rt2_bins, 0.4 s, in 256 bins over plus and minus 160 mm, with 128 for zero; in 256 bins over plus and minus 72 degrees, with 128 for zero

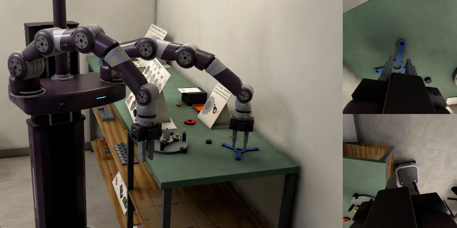R 514 51 117, 1 0 -100, -1 -100 0, 21. L 506 522 47, -1 0 -100, -75 -66 1, 34. Base. Camera 1616 -700 756, -74 58 -34, 60 80 4

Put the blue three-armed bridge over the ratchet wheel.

0 128 128 128 128 128 128 198 128 129 123 128 128 128 162 128 128 128
